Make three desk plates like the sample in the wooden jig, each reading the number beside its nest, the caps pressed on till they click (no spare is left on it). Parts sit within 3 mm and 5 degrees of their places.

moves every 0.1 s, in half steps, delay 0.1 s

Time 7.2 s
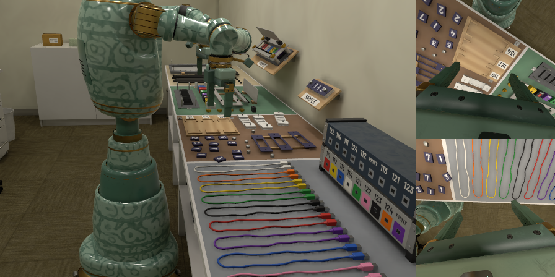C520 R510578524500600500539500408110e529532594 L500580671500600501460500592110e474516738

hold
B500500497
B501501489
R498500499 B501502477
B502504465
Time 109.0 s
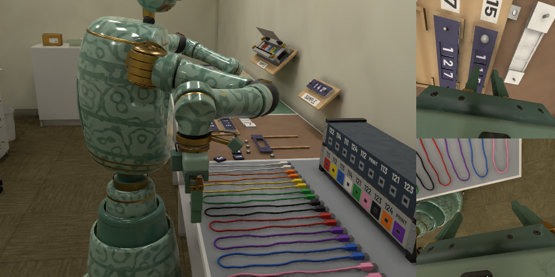C520 R495602426499600500515500401110e536556486 L531625672500600501599500514027e468547700

L539498404
L539500404
L539500406
L539498406
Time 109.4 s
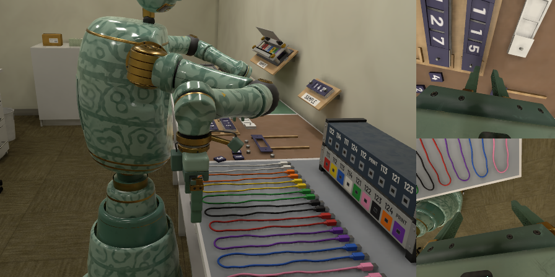C520 R495602426499600500515500401110e536556486 L539625652500600501599500514027e484549693

L537498403
L539498404
L539500404e567498432
L539500406
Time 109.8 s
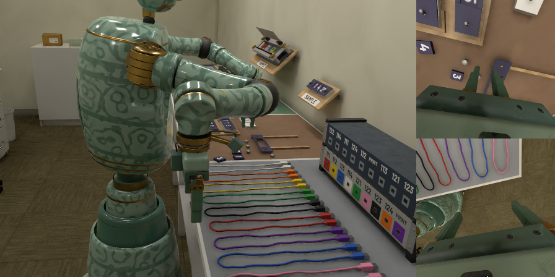C520 R495602426499600500515500401110e536556486 L547625631500600501599500514027e500550681

L539500404
L539500404
L537500403
L537504405
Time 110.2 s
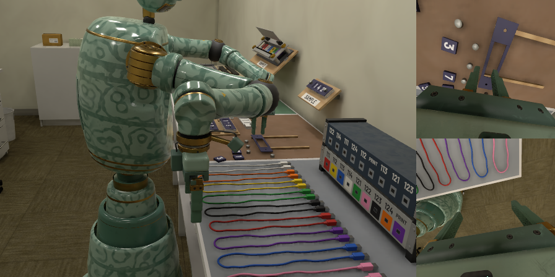C520 R495602426499600500515500401110e536556486 L556625610500600501599500514027e512550663

L536510413
L533514420
L526516439
L518516460
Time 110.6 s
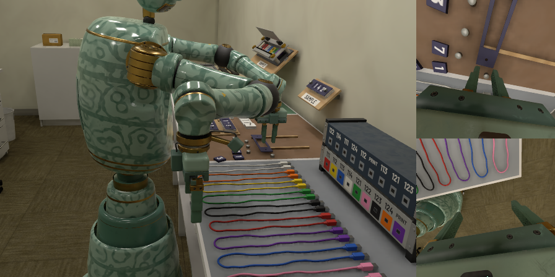C520 R495602426499600500515500401110e536556486 L563627591499600501599500514027e519553644

L510510480
hold
hold
hold
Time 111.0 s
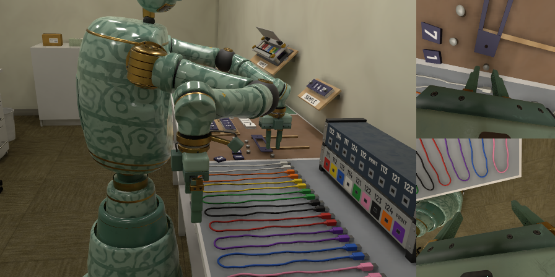C520 R495602426499600500515500401110e536556486 L566630585500600501599500514027e520556637

hold
L501514498
L503530497
L503534499
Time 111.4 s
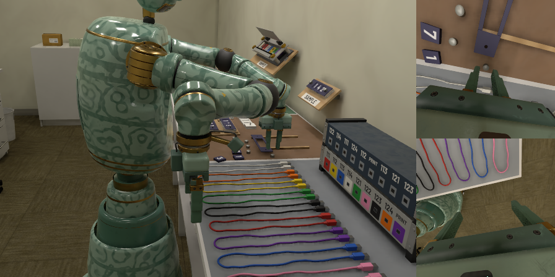C520 R495602426499600500515500401110e536556486 L566631585500600501599500514027e520556637

L500530500
L498520499
L498512499
hold
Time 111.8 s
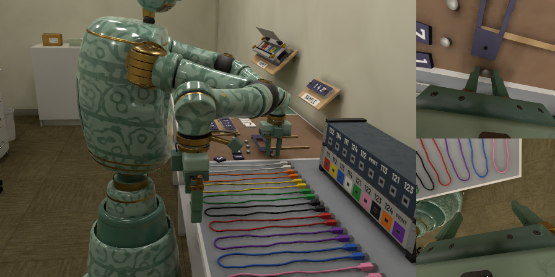C520 R495602426499600500515500401110e536556486 L566637585500600501599500514027e519561635

hold
L500498500500500500481
hold
hold
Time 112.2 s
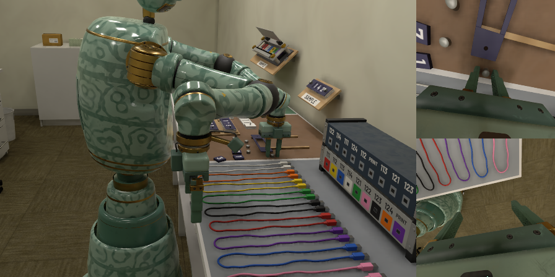C520 R495602426499600500515500401110e536556486 L566638585500600501599500514026e519561635

hold
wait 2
L499478504
L494456510
L483442528e499456547
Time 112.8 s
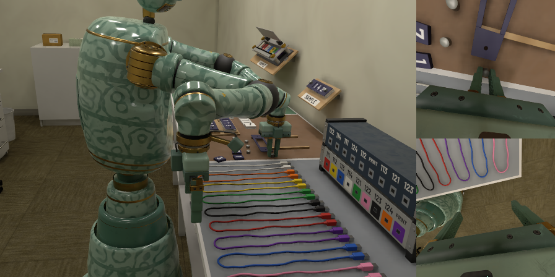C520 R495602426499600500515500401110e536556486 L566636585500600501599500514015e519560636

L471442549e494452566
L460458570e482462585
L452480585
L448494589
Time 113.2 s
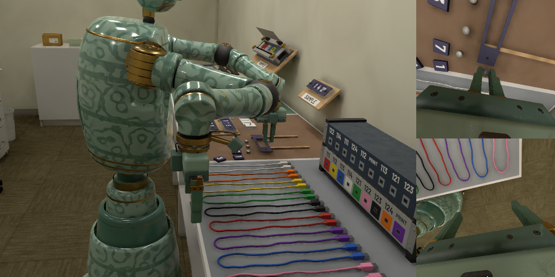C520 R495602426499600500515500401110e536556486 L561625594501600501599499514015e518551649

L448498591
L448500591
L448500591
L447500593
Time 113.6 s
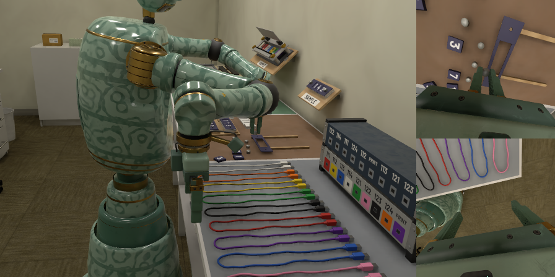C520 R495602426499600500515500401110e536556486 L551624613501600501599499514015e509549669

L448502591
L448502591
L448504589
L451506584
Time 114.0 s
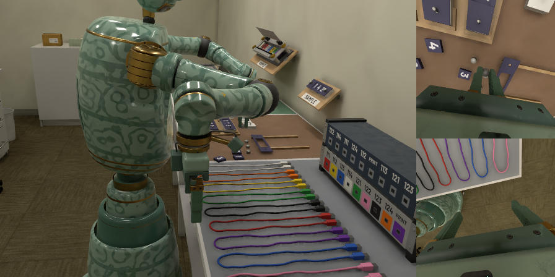C520 R495602426499600500515500401110e536556486 L540624633500600500599500514015e495549685

L456508575
L466508560
L475508542
L486504520
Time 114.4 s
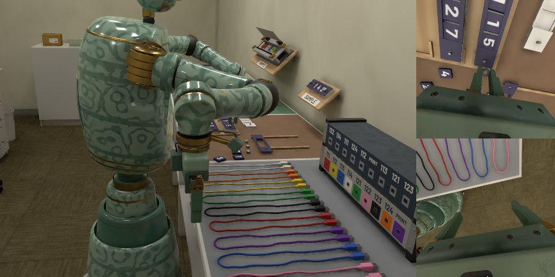C520 R495602426499600500515500401110e536556486 L531626649500600500599500514015e480549695

L495502507
hold
hold
hold
L500506500
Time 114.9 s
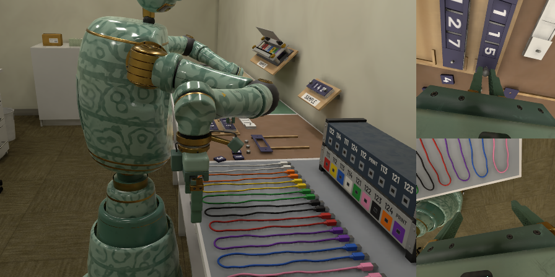C520 R495602426499600500515500401110e536556486 L529627652500600501599500514015e477549697

L500514500
L500516500
L500514500
L500512500
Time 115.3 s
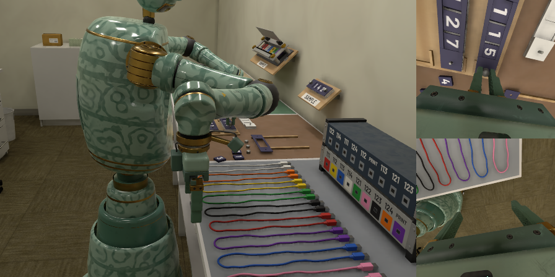C520 R495602426499600500515500401110e536556486 L529629652500600501599500514015e478550696

L500514500
hold
hold
L499508497
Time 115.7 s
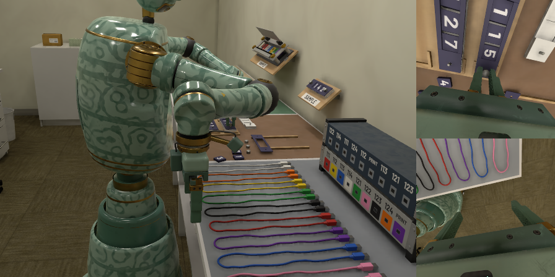C520 R495602426499600500515500401110e536556486 L529630652500600501599500514015e478551696

hold
L499506497
L499490497
L499474497
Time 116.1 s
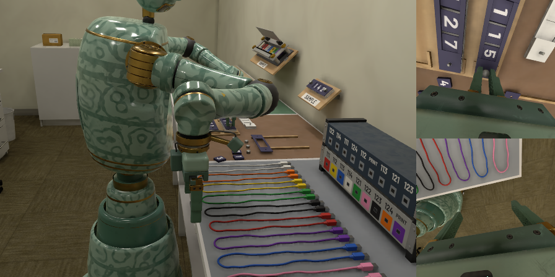C520 R495602426499600500515500401110e536556486 L529630652500600501599500514015e478551696

L501474498
hold
hold
hold
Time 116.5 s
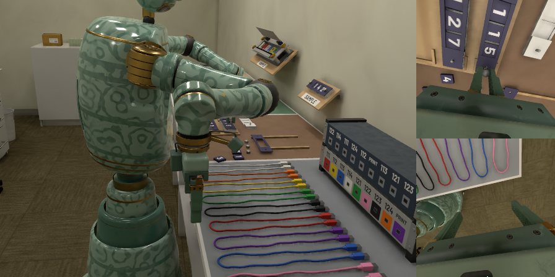C520 R495602426499600500515500401110e536556486 L529627652500600501599500514015e478549696

hold
hold
L497508501e503496499
L499516502
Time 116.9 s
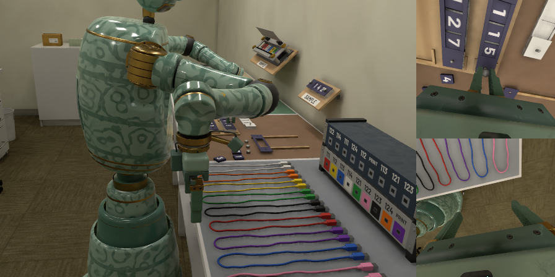C520 R495602426499600500515500401110e536556486 L529627652500600501599500514015e478549696

L502514501
L500512500
L498512499
L498510499
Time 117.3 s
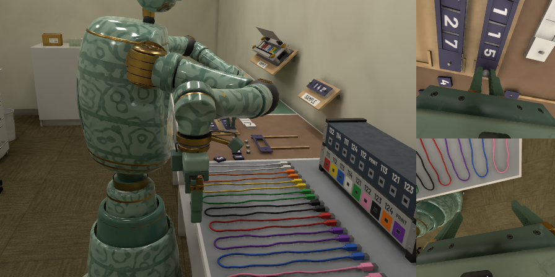C520 R495602426499600500515500401110e536556486 L529630652500600501599500514015e478550696

L500506500
hold
hold
L500500500
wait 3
L500500500500500500510
L500500500500500500508
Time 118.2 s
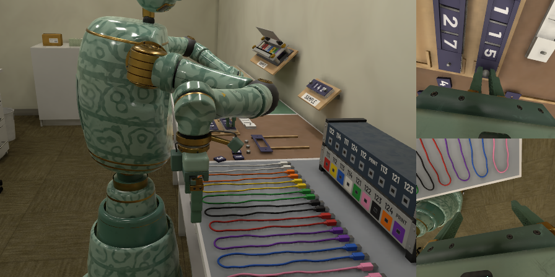C520 R495602426499600500515500401110e536556486 L529631652500600501599500514015e478550696

hold
hold
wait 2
L500486500
L499474497
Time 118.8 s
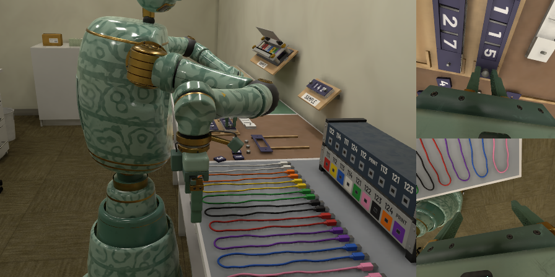C520 R495602426499600500515500401110e536556486 L529631652500600501599500514023e479550696

L499478497
hold
hold
L500500500500500500477
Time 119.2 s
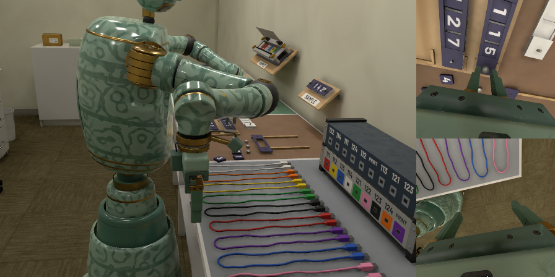C520 R495602426499600500515500401110e536556486 L529627651500600501599500514023e478549696

hold
hold
hold
hold
L500506500
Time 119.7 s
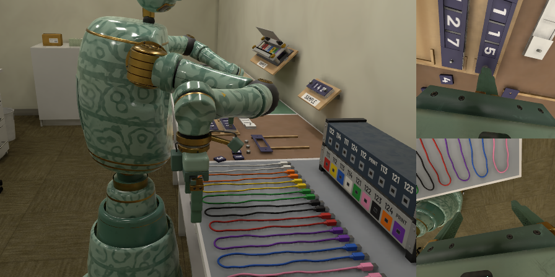C520 R495602426499600500515500401110e536556486 L529628651500600501599500514000e478549696

L500514500
L498516499
L497518501
L497522501
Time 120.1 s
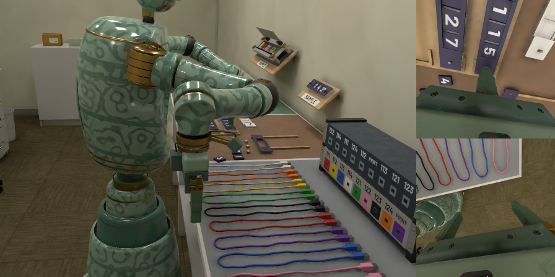C520 R495602426500600500515500401110e536556486 L530629651500600501599500514000e478549696

L497524501
hold
L497524501
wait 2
L497502501
L502484507499500502540
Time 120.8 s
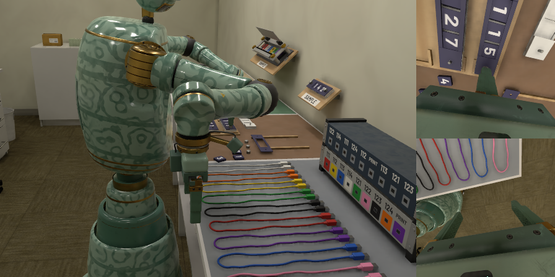C520 R495602426500600500515500401110e536556486 L530629651500600501599499514000e478550696

L517476534500500500540
L531476563500500500540
L541488582498498499523
L547498589
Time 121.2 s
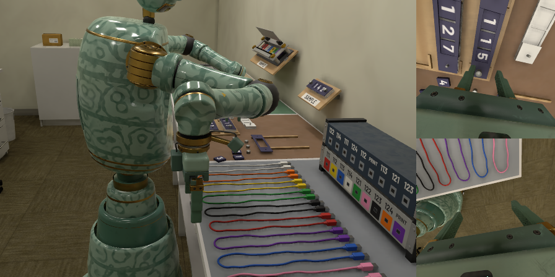C520 R495602426499600500515500401110e536556486 L533626658499600501599500514045e477548697

L548502591
L546502591
L542508585
L540514575
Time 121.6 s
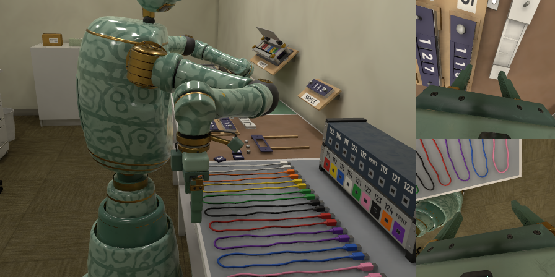C520 R495602426499600500515500401110e536556486 L543626678499600500599501515059e477549697

L532518557503498499500
L522518538
L509510521
L503502508
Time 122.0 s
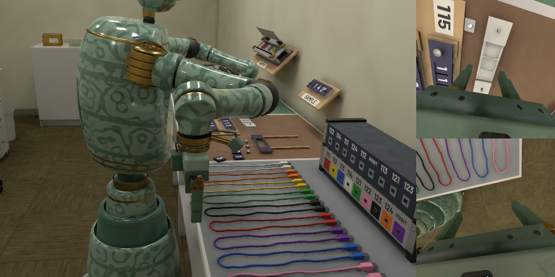C520 R495602426499600500515500401110e536556486 L550629690499600500599501516059e482552694

Le503492499
hold
hold
L498500499
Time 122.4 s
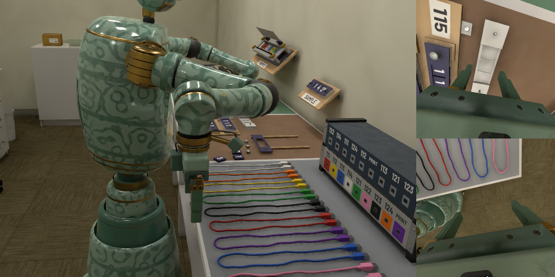C520 R495602426499600500515500401110e536556486 L551630691499600501599500516059e482551694

hold
hold
L500516500
L500530500
L501536498
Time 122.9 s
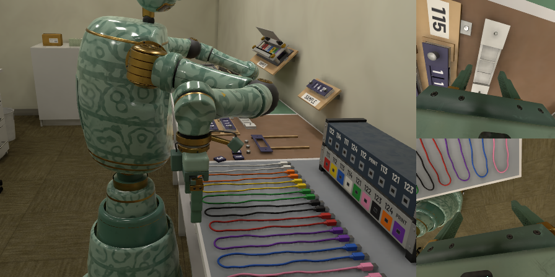C520 R495602426499600500515500401110e536556486 L550632691499600501599501516059e482552693

L499532497
L498522499
L500512500
hold
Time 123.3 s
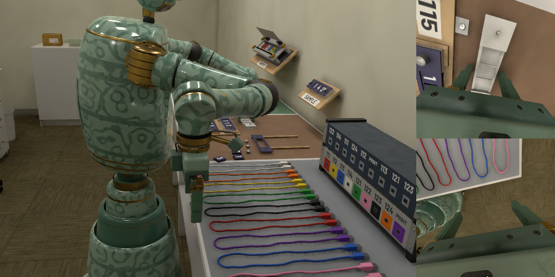C520 R495602426499600500515500401110e536556486 L550638691499600501599501516059e484555692

hold
L498500499500502500480
hold
L497498501500500500500
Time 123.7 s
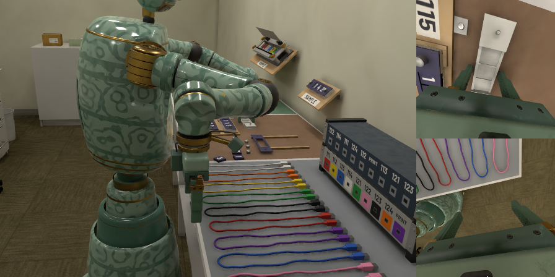C520 R495602426499600500515500401110e536556486 L551638691499600501599501515047e484555692

L499498502
L500498500
hold
hold
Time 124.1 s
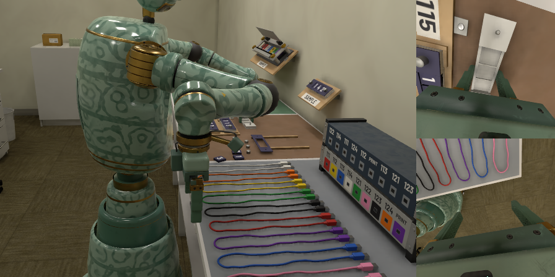C520 R495602426499600500515500401110e536556486 L551638691499600501599501515048e484555692

hold
L500474500
L500454500
L498456499
L498476499
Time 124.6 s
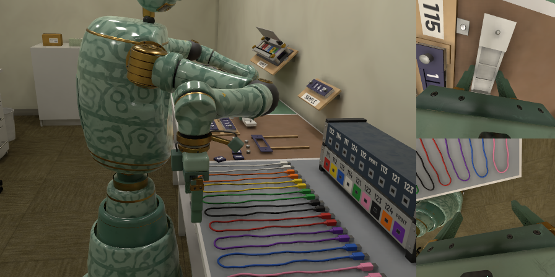C520 R495602427499600500515500401110e536556486 L551634691500600501599500515048e483553693

L500490500
L500496500
hold
hold
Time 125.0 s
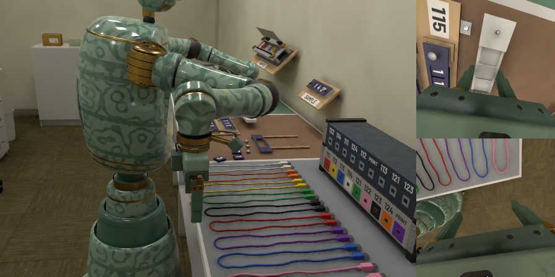C520 R495602426499600500515500401110e536556486 L551630691499600501599501515048e482552694

hold
R498492499e498490499 L500490500e496498499
R498478499e495476502 L500476500e493494497
R498464499e492462503 L498460499e491486495
R498452499e492452505 L498450499501500498500e490480494
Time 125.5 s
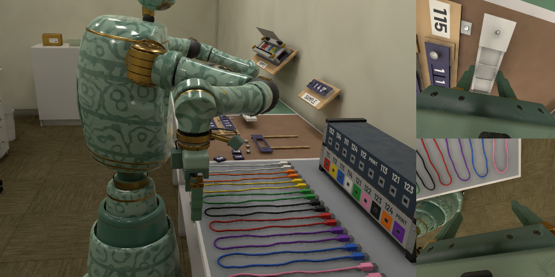C520 R495600426499600500515500401110e536554486 L551628691499600501599501515048e482551693

R498446499e492448505 L498444499e490474494
R500452500501500498500e490452505 L498452499e495472492
R500456500e490456505 L500456500e497472490
R500458500500500500500e491458507 L500456500e497470490
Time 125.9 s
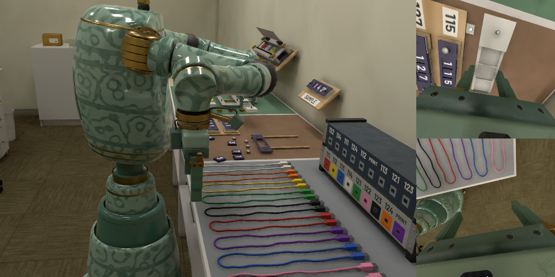C520 R495589426500600500515500401110e534543487 L551617691500600501599500515048e480546692

R497460501e491460507 L500458500e497470490
R498460499e492460505 L500460500e500470489
R500460500e492460505 L498460499e500470489
R500458500e492458505 L498458499e500470489
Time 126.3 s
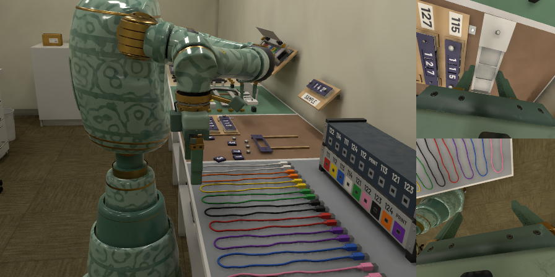C520 R495580426500600500515500401110e532534488 L551608691500600501599500515048e479540690

R500458500e492458505 L499458502e500470489
R498460499e492462505 L500460500e501474487
R500470500e491470507 L500470500e501478485
R500484500 L498486499e502492490
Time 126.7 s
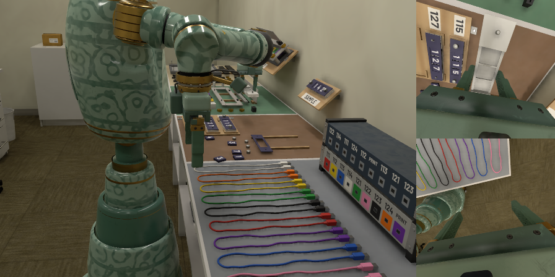C520 R495571426500600500515500401110e530525489 L551600691500600501599500515048e479534687

Le500506496
L498500499499500502500
hold
hold
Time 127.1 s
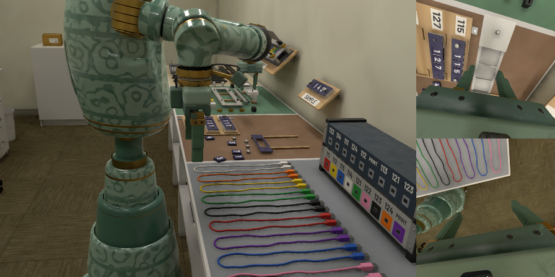C520 R495570426500600500515500401110e529523490 L550598691499600501599501515048e479533686

L496498499
L481504493
L461514485
L439524474
